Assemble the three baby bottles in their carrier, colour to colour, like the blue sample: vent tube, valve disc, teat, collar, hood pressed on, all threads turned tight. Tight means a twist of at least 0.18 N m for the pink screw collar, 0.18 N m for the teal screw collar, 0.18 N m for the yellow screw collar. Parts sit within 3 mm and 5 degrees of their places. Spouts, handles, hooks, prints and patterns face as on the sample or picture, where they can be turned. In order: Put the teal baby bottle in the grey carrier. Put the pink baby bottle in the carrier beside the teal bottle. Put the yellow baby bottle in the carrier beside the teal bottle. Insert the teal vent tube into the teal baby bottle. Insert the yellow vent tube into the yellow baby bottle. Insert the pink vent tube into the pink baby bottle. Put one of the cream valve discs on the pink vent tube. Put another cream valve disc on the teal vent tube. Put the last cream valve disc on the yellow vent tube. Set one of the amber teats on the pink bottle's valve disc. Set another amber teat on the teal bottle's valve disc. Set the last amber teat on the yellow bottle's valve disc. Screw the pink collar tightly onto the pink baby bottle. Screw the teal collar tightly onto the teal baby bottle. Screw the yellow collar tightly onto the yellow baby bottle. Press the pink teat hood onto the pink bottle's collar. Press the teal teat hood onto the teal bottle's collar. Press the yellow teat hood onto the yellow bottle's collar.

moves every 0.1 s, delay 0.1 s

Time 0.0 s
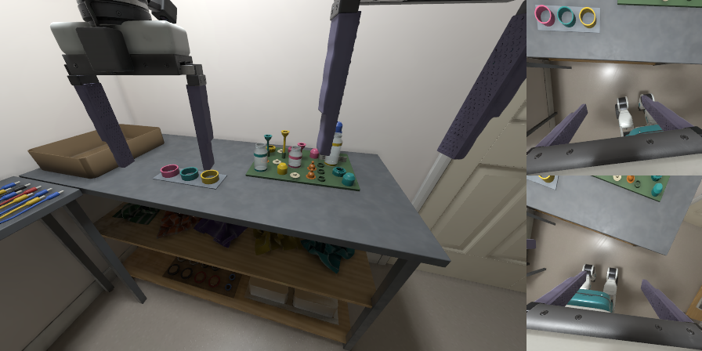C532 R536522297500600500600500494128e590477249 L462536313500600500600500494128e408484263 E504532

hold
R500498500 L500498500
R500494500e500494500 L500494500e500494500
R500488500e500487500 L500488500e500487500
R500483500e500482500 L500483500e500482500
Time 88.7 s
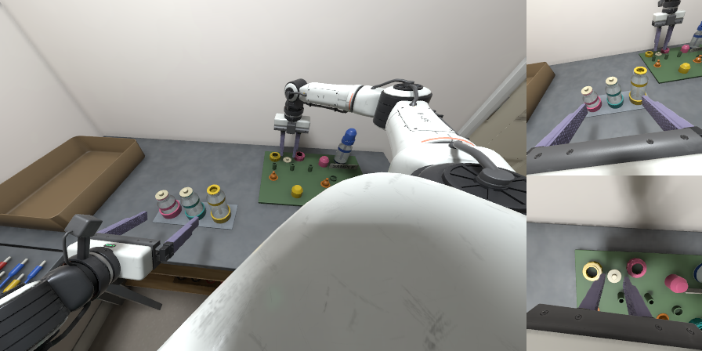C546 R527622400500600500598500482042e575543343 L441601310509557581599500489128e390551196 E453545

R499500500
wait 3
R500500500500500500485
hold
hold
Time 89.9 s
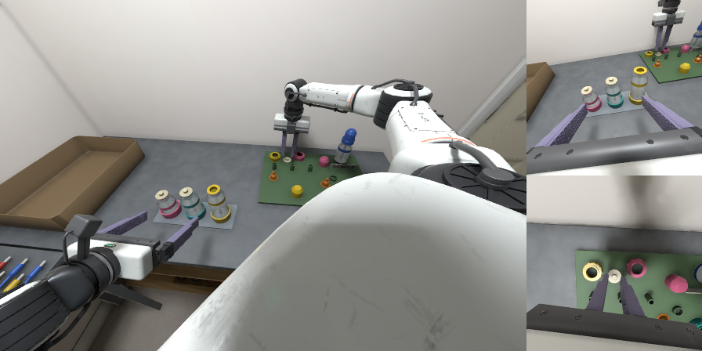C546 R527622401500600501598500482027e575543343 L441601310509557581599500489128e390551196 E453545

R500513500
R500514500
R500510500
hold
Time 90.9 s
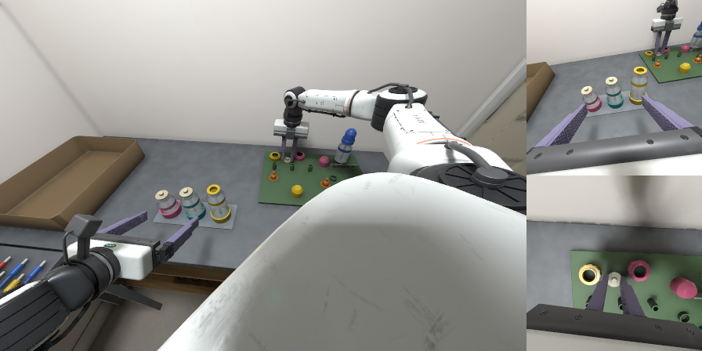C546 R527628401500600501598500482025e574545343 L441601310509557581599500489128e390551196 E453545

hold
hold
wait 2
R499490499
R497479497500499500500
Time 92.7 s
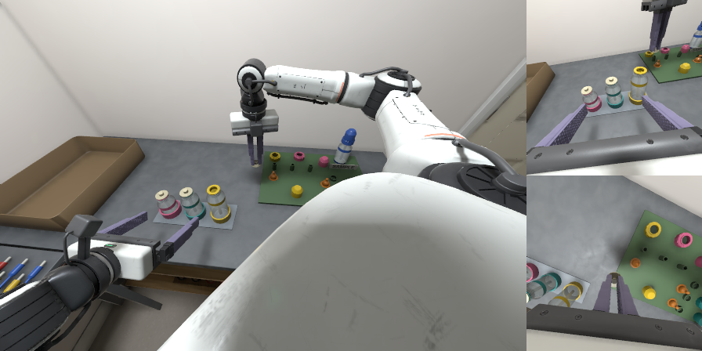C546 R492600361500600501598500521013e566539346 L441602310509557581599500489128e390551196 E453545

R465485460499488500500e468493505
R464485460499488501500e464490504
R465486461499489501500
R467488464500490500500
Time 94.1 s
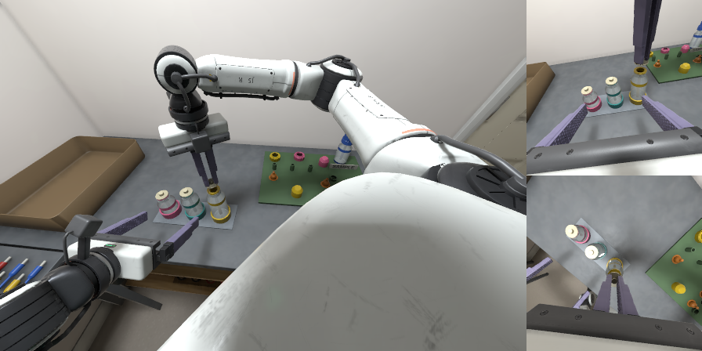C546 R465590330499600500587501549013e538534348 L441601310509557581599500489128e390551196 E453545

R500515500
R500516500501500500500
R500512501
R500506500
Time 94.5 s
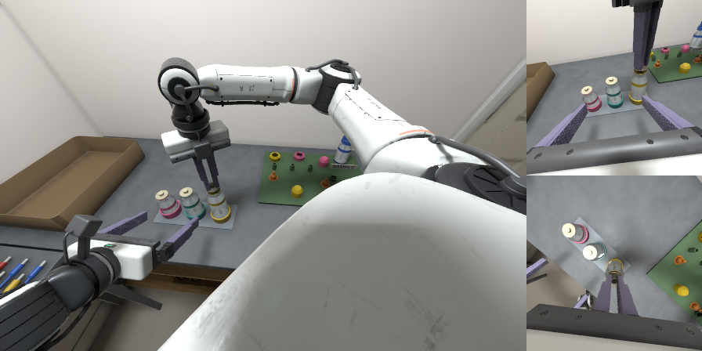C546 R465594330499600501587500550013e538536348 L441602310509557581599500489128e390551196 E453545

hold
R500500500
hold
R500500500500500500514
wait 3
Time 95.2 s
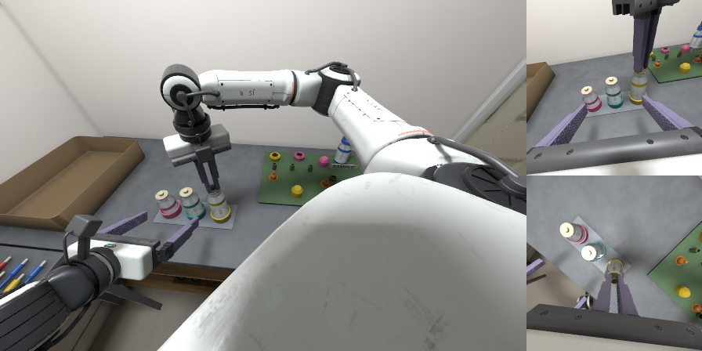C546 R465596330499600501587500549013e538537348 L441602310509557581599500489128e390551196 E453545

hold
hold
hold
hold
R501490501500500500519
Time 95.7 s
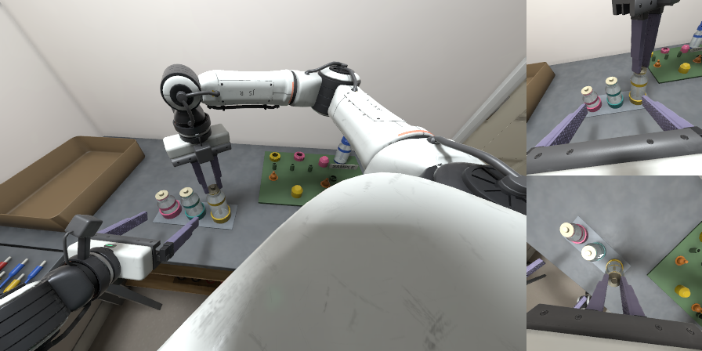C546 R465596330499600501587500549027e538537348 L441602310509557581599500489128e390551196 E453545

R503482503
R511482510
R520489519
R529501528
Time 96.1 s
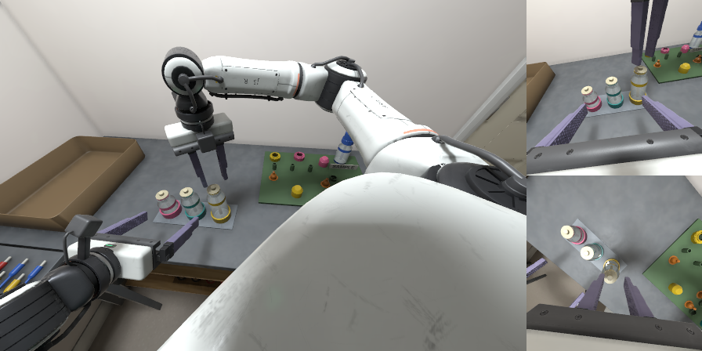C546 R470589335499600501587500549046e543534349 L441602310509557581599500489128e390551196 E453545

R534513532
R536521533
R535524533
R535525533
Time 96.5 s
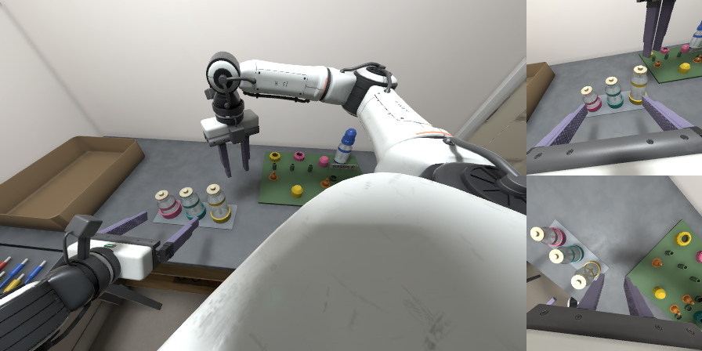C546 R485597349499600501587501550046e560538347 L441602310509557581599500489128e390551196 E453545

R534525533500500499500
R534525533
R534525533500500500500e525500492
R534525531
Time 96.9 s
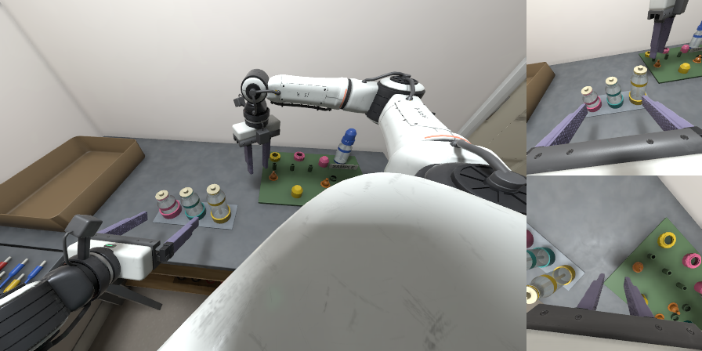C546 R498607362499600501587500550046e570540345 L441602310509557581599500489128e390551196 E453545

R531523529500500500500
R523520522
R514515515
R507508507
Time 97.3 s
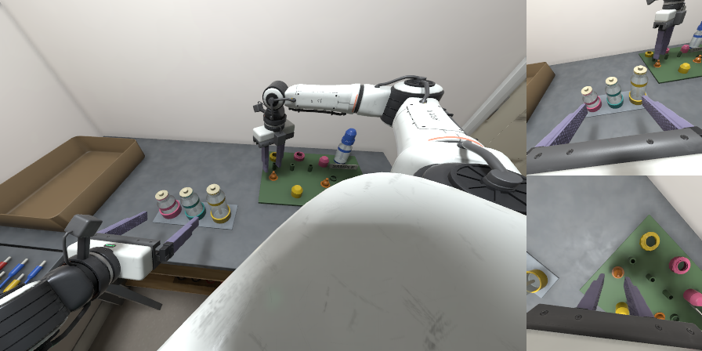C546 R509616373499600500587501550046e577541342 L441601309509557581599500489128e390551196 E453545

hold
R500500500
hold
hold
R500506499500500500489
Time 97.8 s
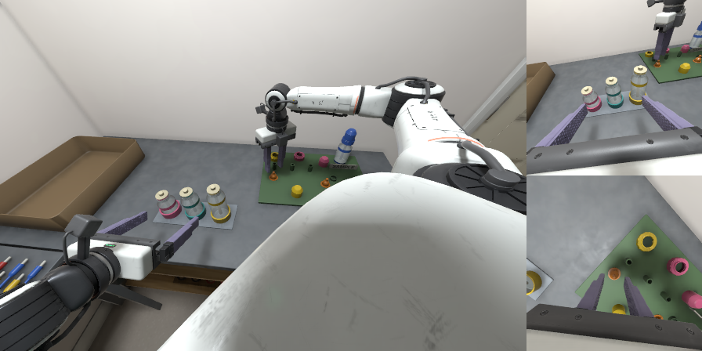C546 R510618374499600500587500550046e578541342 L441601310509557581599500489128e390551196 E453545

R500513499
R500521500
R500524500
R500520500
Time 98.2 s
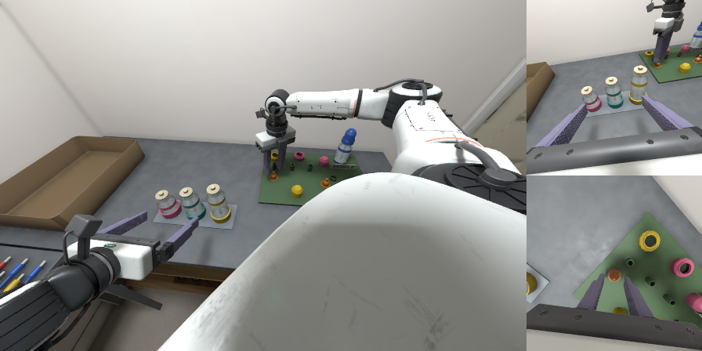C546 R510623374500600500587500550038e577542342 L441601310509557581599500489128e390551196 E453545

R500514501
R500507500
hold
R500500500
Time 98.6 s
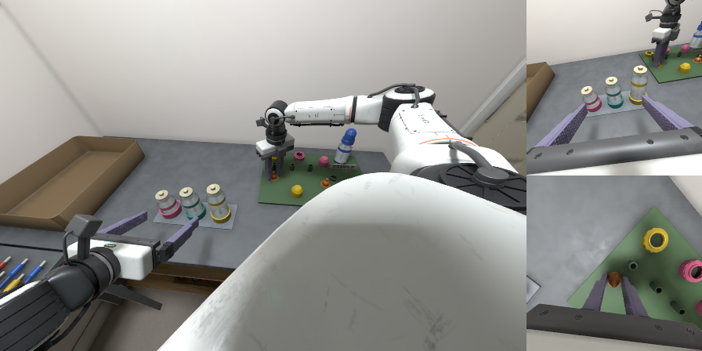C546 R510629374499600500587500550035e577544342 L441601310509557581599500489128e390551196 E453545

hold
R500500500500500500488
hold
hold
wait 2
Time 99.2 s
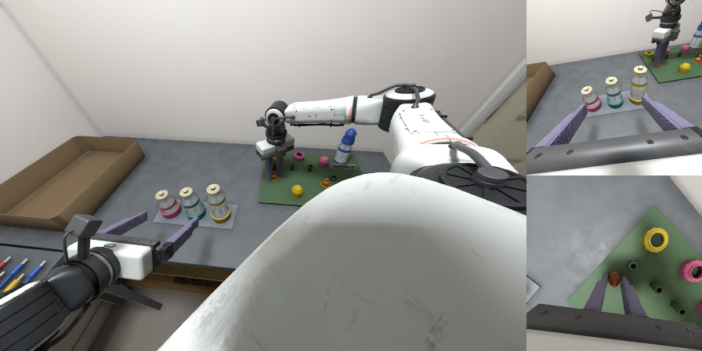C546 R511629374499600500587500550025e577544342 L441601310509557581599500489128e390551196 E453545

hold
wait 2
R497494499
R493487497
R481482492500499500500
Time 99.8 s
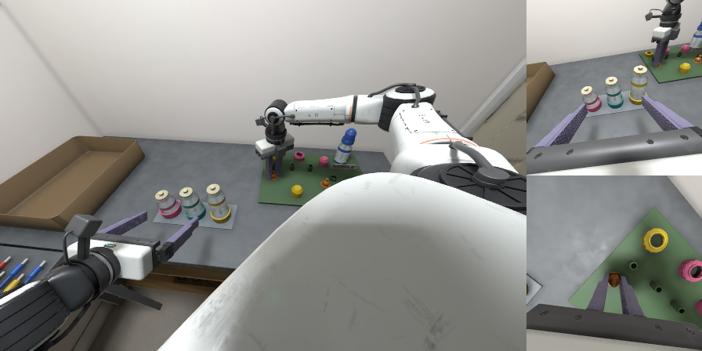C546 R509627374499600500587500550025e576544342 L441601310509557581599500489128e390551196 E453545

R469480487500498500500
R460480483500498500500
R456481481500498500500
R454482480500497500500
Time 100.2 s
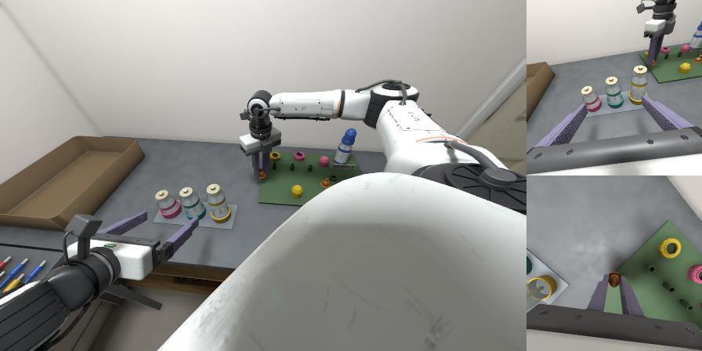C546 R496619368499600500586500552025e569544345 L441601310509557581599500490128e390551196 E453545

R454483480500497500500e462496508
R454483480500498500500e461494506
R455482480500498500500e459494504
R455483480499497500500
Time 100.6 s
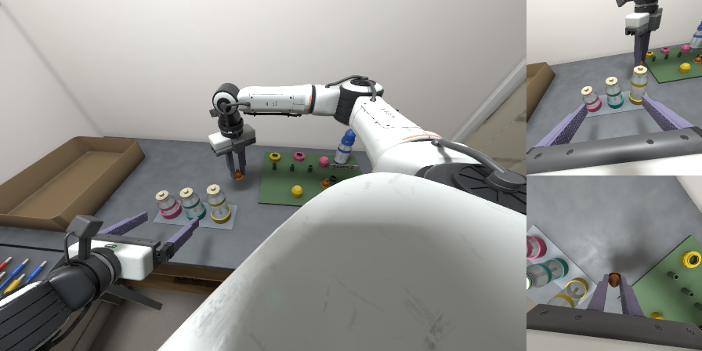C546 R473611358500600501583500556025e548542349 L441602310509557581599500490128e390552196 E453545

R454483480499497501500
R454482480500497501500
R454482480
R454482480500498500500
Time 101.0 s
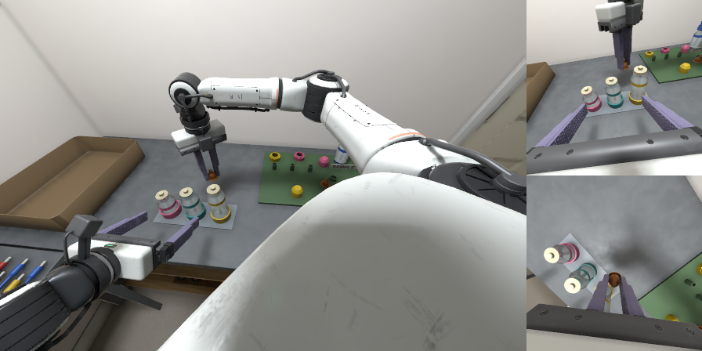C546 R453603349499600500581501559025e529539347 L441602310509557581599500490128e390551196 E453545

R454483480500497500500
R454484480500497500500
R454487480500497501500
R457496481501497501500
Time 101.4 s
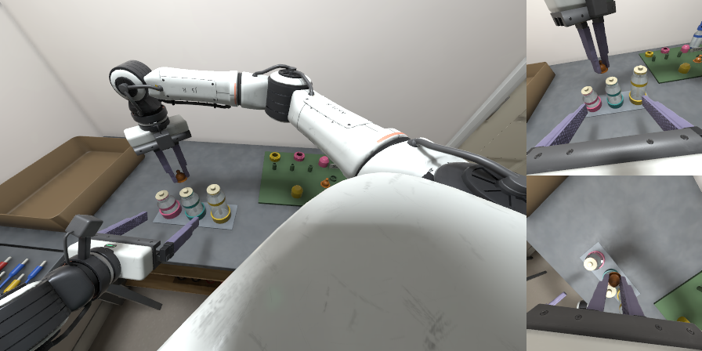C546 R435597341500600499579500562025e513537341 L441602310509557581599500490128e390551196 E453545

R462504484501498501500
R475512490
R488516495
R496511499
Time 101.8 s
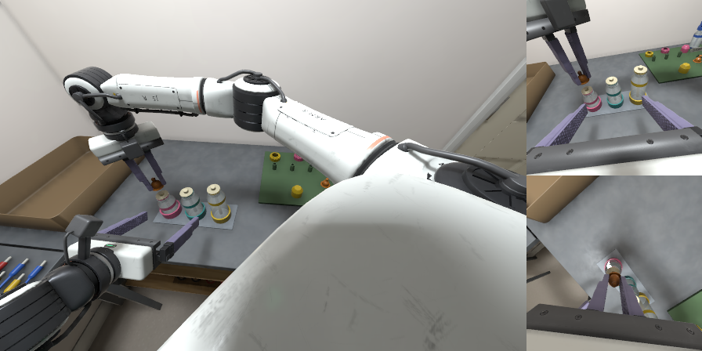C546 R422599335500600500577500563025e498536332 L441602310509557581599500490128e390551196 E453545

R499504500
hold
hold
R500500500500499500500
hold
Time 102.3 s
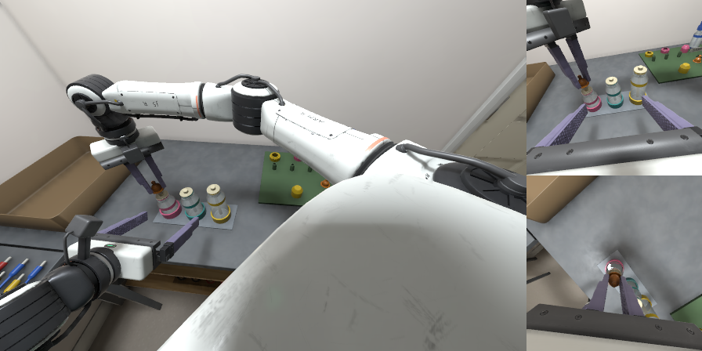C546 R421601334499600500577501563025e497538331 L441602310509557581599500489128e390551196 E453545

hold
hold
R500508500
R500516501
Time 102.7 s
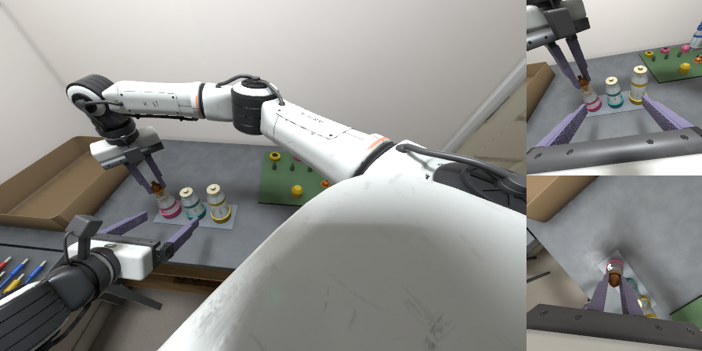C546 R421602334499600500577501564025e497538331 L441602310509557581599500489128e390551196 E453545

R500517501
R500512501
R500506500
hold
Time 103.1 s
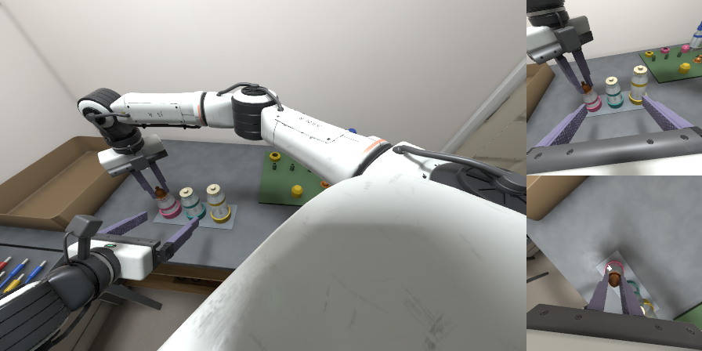C546 R421608335499600500577501564025e497541331 L441602310509557581599500489128e390551196 E453545

hold
hold
R501500500500500499514
hold
hold
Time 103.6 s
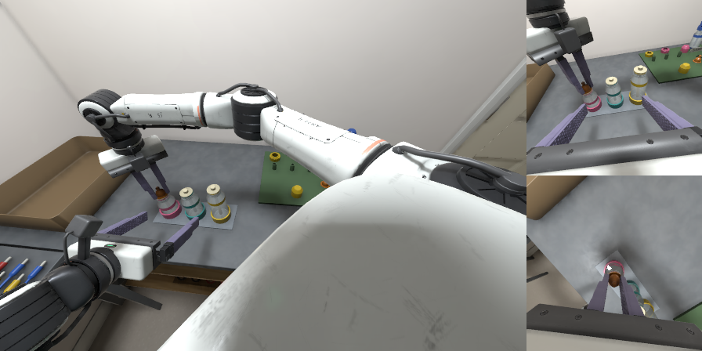C546 R422608334500600500577500564025e497541331 L441602310509557581599500489128e390551196 E453545

hold
hold
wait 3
R500491500500500500507
R500480500
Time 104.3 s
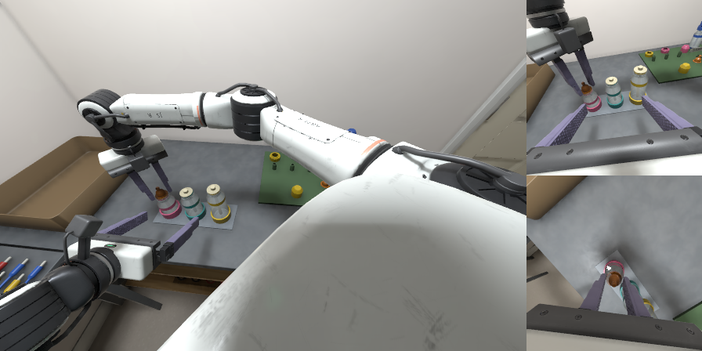C546 R422607334500600500577500564039e497540331 L441602310509557581599500489128e390551196 E453545

R503469502
R509465505
R522471511500501501500
R535484516500502501500
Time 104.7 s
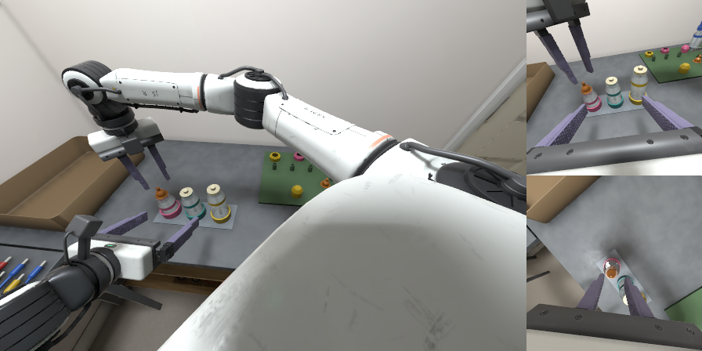C546 R426593337499600500577500564046e502534335 L441602310509557582599500489128e390551196 E453545

R544497520
R547505520501502500500
R549510517501502500500
R550511514501502500500
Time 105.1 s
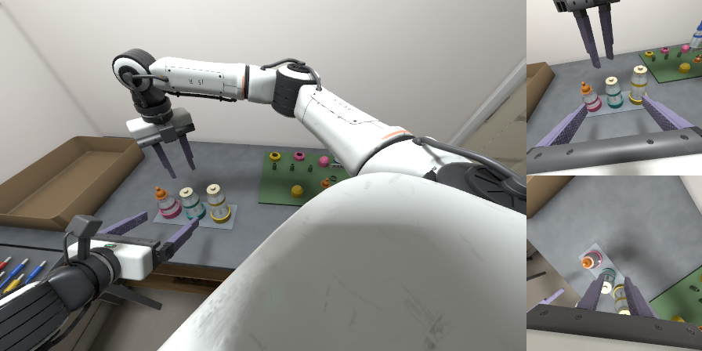C546 R443594345498600502579500562046e517535343 L441602310509557581599500489128e390551196 E453545

R550510510
R551510507501502500500
R552510505
R552510504500502500500
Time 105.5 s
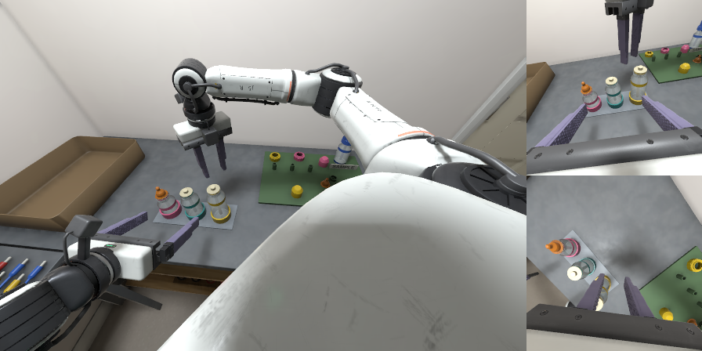C546 R468599349497600504580500559046e545538349 L441602310509557581599500489128e390551196 E453545

R551510503500502501500
R552510502501502500500
R552510501501502500500
R552510500501502500500
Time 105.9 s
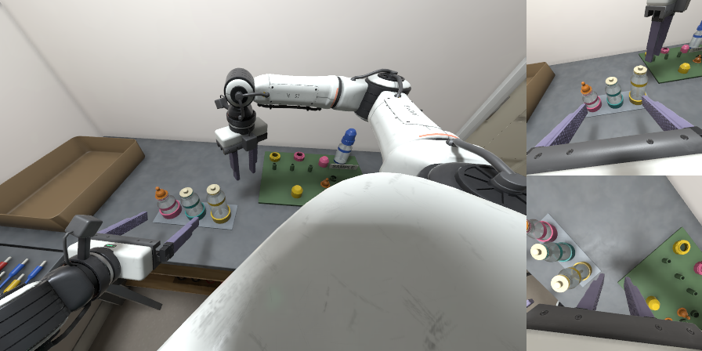C546 R488602350496600506582500557046e563539347 L441602310509557581599500489128e390551196 E453545

R552510499
R552510499500502500500
R551510499501502500500
R552510499501502500500
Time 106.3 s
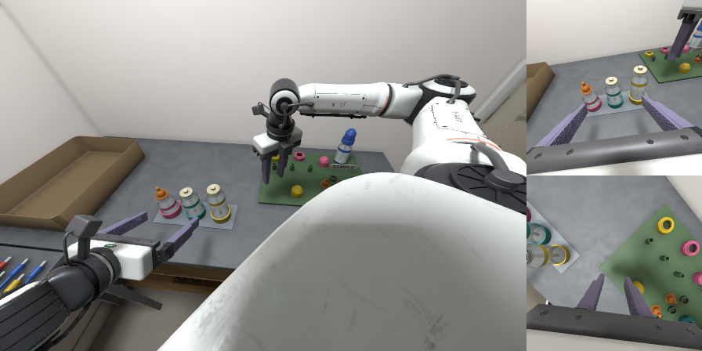C546 R511607350495600507584501555046e587539337 L441602310509557581599500489128e390551196 E453545

R552510499501502500500
R552510499501502500500e540495458
R552510499501502500500e537497455
R551510499501502501500
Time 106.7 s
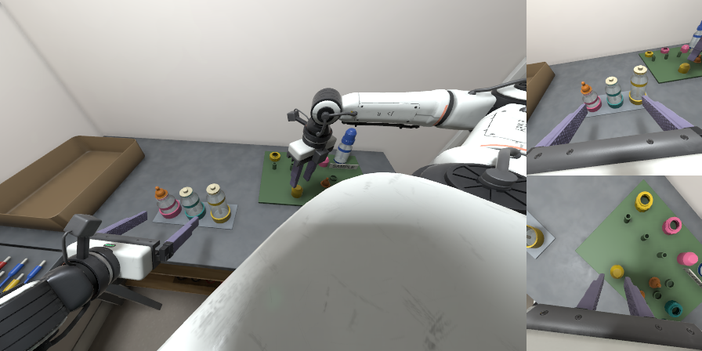C546 R537611350494599509585500552046e610535315 L441601309509557581599500489128e390551196 E453545

R550510499
R547511499501502500500
R535510500
R523510500
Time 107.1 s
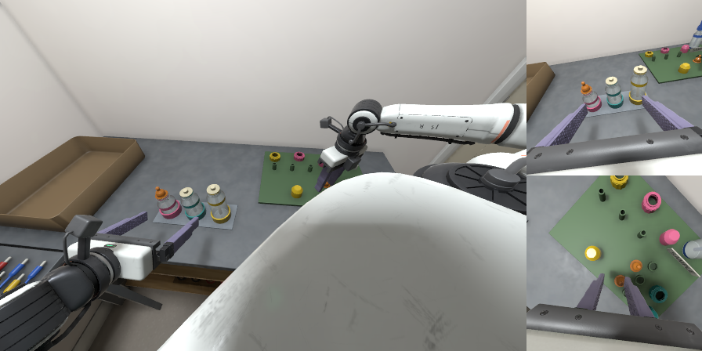C546 R556616350493599511586501550046e619532298 L441602310509557581599500489128e390551196 E453545

R511506500
hold
R500500500
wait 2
R500506500500500500488
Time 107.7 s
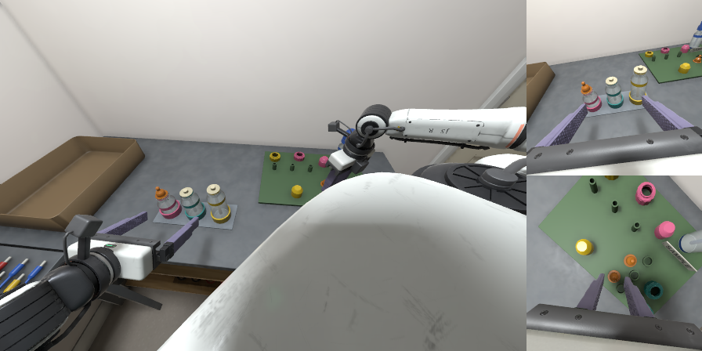C546 R559618350493599511586500550046e619532296 L441602310509557581599500489128e390551196 E453545

R500513500e500503502
R500519501e499504505
R500522501
R500519500
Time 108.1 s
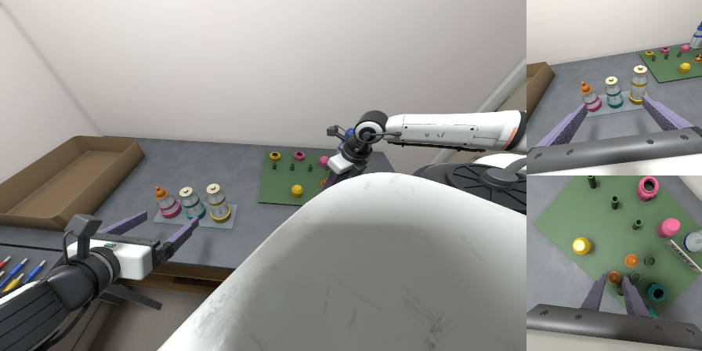C546 R559624350493599511586500550034e618533299 L441601310509557581599500489128e390551196 E453545

R500514499
R500507499
hold
hold
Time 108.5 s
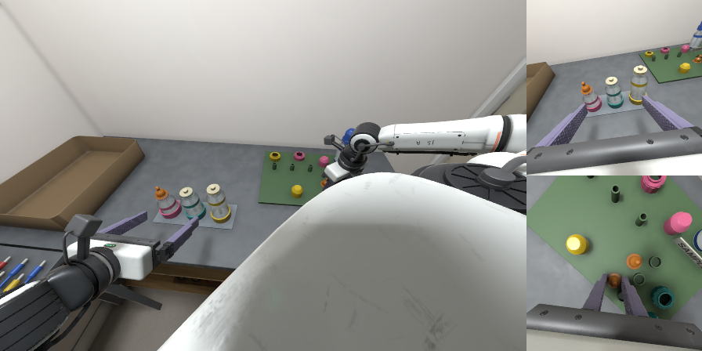C546 R559629350493599511586500550034e618533300 L441601310509557581599500489128e390551196 E453545

R501500500500500500488
hold
R500500500
hold
hold
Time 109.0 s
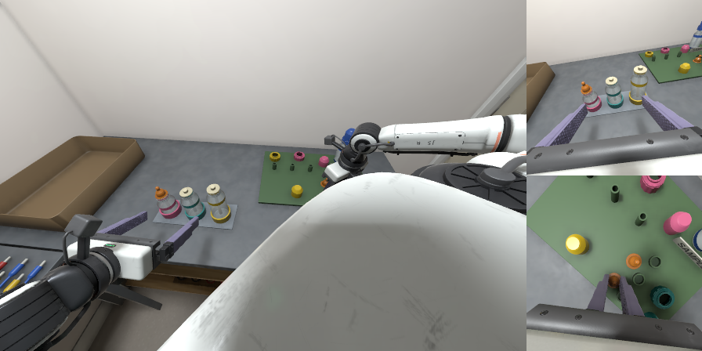C546 R559629350493599511586500550025e618532300 L441601310509557581599500489128e390551196 E453545

hold
R497493500
R492486499
R479481497
R465479495500499500500e491507520
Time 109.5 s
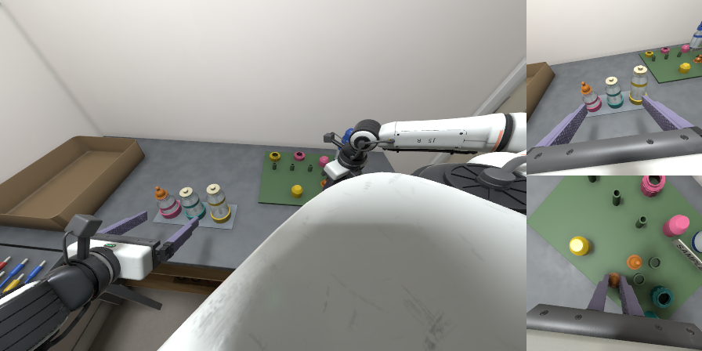C546 R557626350493599511586500550025e618532300 L441601310509557581599500489128e390551196 E453545

R455478494500498500500e487509529
R451478494500498500500e481509536
R450479494500498500500
R450480493500497500500
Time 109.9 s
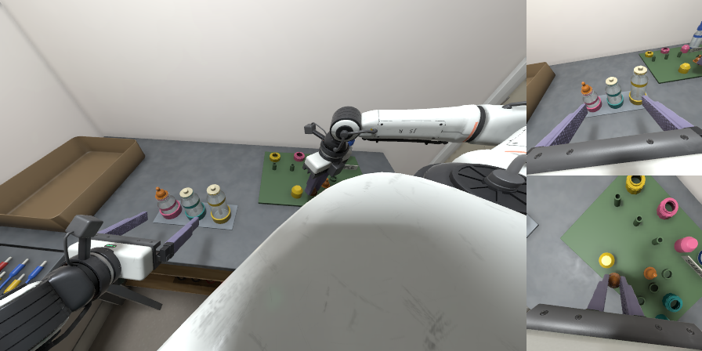C546 R539617347493599511585500552025e612536312 L441602310509557582599500489128e390552196 E453545

R450480493
R450480493499498500500
R450480493499498500500
R449479493500497501500
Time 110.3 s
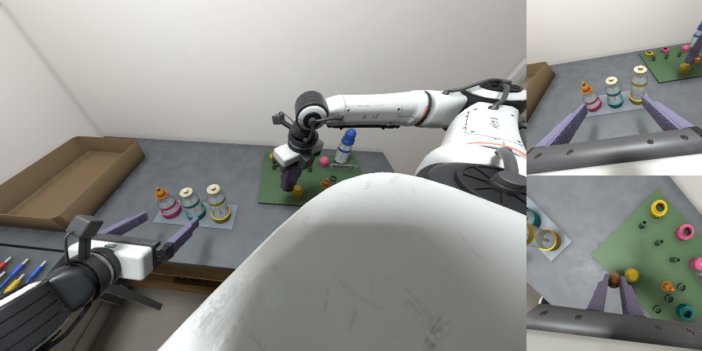C546 R515607344493599510583500555025e592538334 L441602310509557581599500490128e390551196 E453545

R450480493
R450480494500498500500
R450480494500497500500
R449480493e447491516
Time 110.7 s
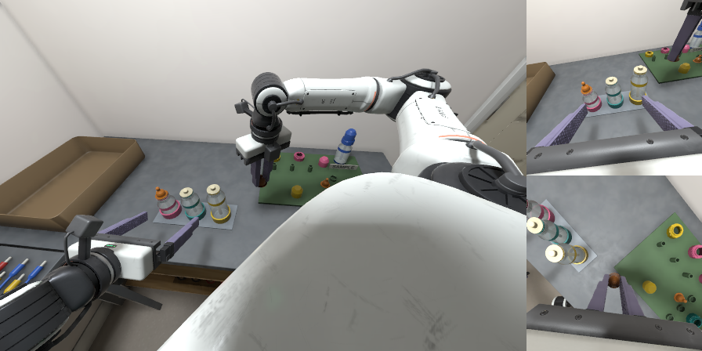C546 R496599341493599510582500558025e575538343 L441602310509557581599500490128e390551196 E453545

R450479493500498501500
R450479493500498501500
R450480493500497501500
R450481493
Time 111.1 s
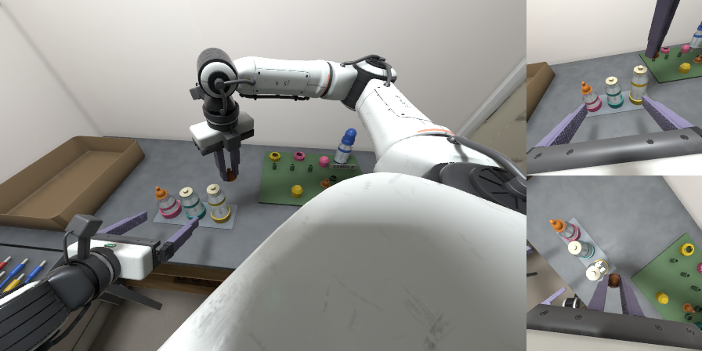C546 R471589337493599510579500561025e545532348 L441601310509557581599500490128e390551196 E453545

R449486493500498501500
R450494493500497500500
R457509495
R468522496501499501500
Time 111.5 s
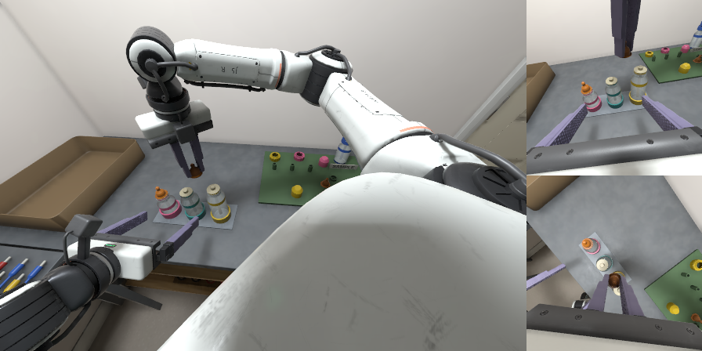C546 R449584334493599509577500564025e524530345 L441601310509557581599500490128e390551196 E453545

R483527498
R494524500
R499514501
hold
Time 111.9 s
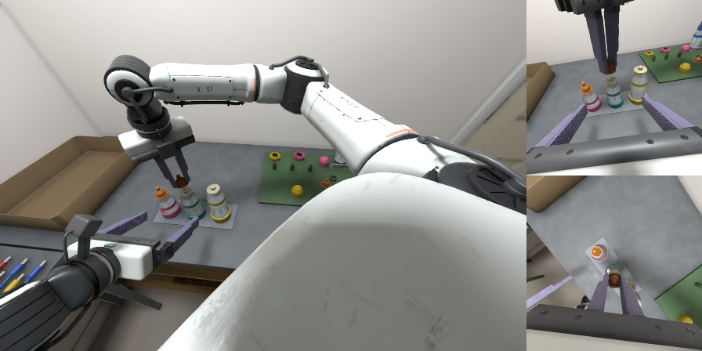C546 R443594333492599509577500564025e521535344 L441601310509557581599500489128e390551196 E453545

R500500500
hold
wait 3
R501509500500499500500
R501516500
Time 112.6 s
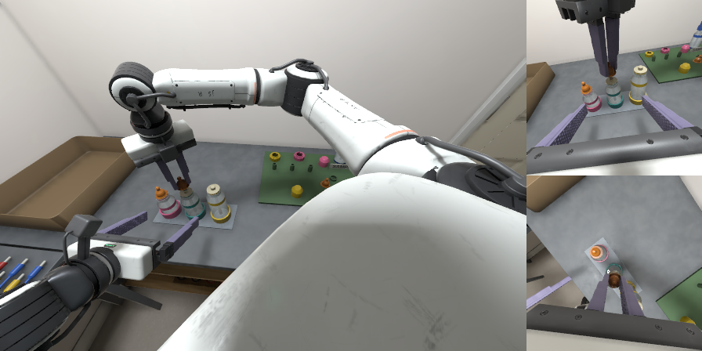C546 R443595333492599509577500564025e521535345 L441601310509557581599500489128e390551196 E453545

R500517501
R500512501
R500507500
R500502500500500501500
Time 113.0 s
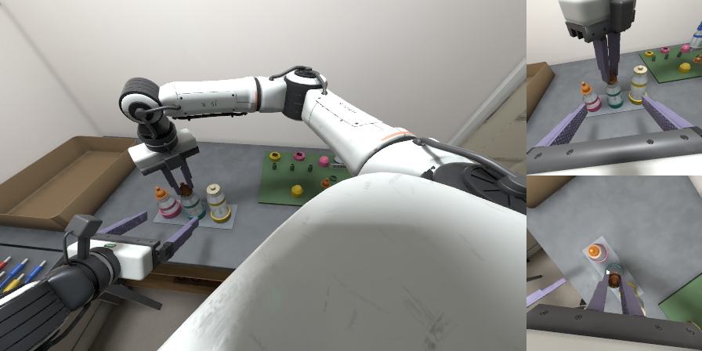C546 R443601333492599509576500565025e521538345 L441601310509557581599500489128e390551196 E453545

hold
hold
R500500500500500500514
hold
hold
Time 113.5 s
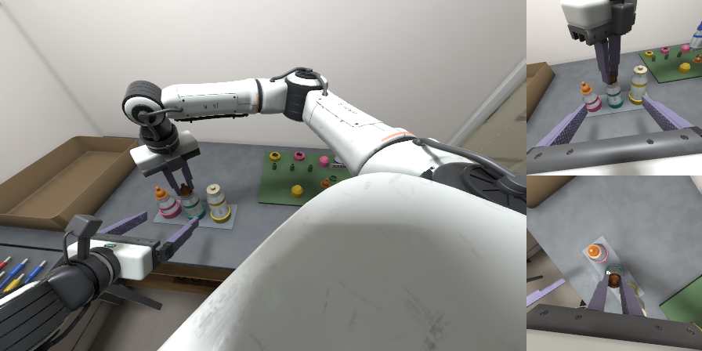C546 R443601333491599509576501565025e522538345 L441601310509557581599500489128e390551196 E453545

hold
hold
hold
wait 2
R500490500500500500507
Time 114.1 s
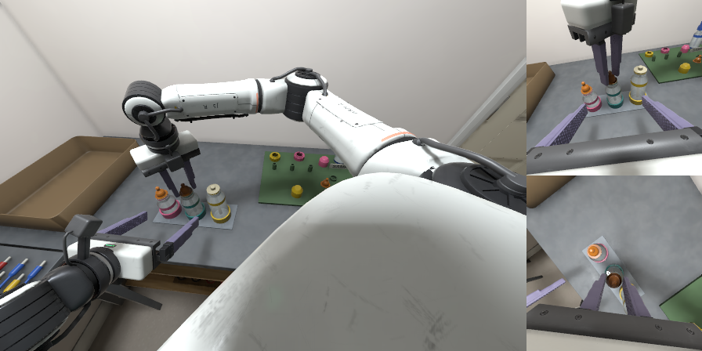C546 R443601333491599509576501565039e522538345 L441601310509557581599500489128e390551196 E453545

R501479500e501487500
R505470501
R513467503
R528476508499501499500
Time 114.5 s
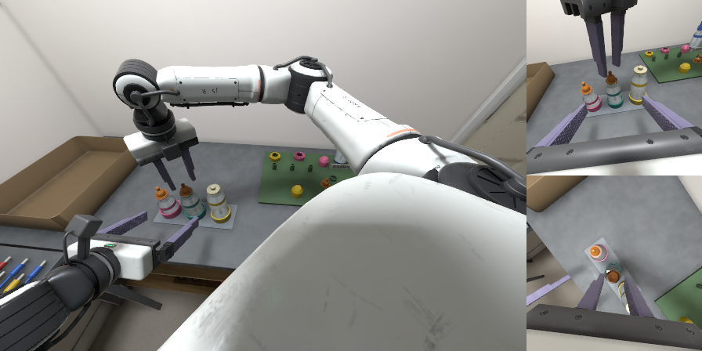C546 R445590334491599509576501565046e524532345 L441601310509557581599500489128e390551196 E453545

R542490511499502498500
R550503513498502498500
R552510514498502499500
R552513514499502499500
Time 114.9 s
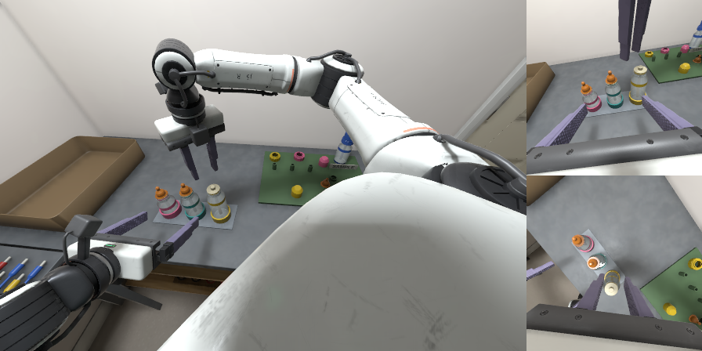C546 R463588339492599508578501563046e538532348 L441601310509557581599500489128e390551196 E453545

R552514513499502498500
R552515513498503498500
R551515514
R551514514499502498500
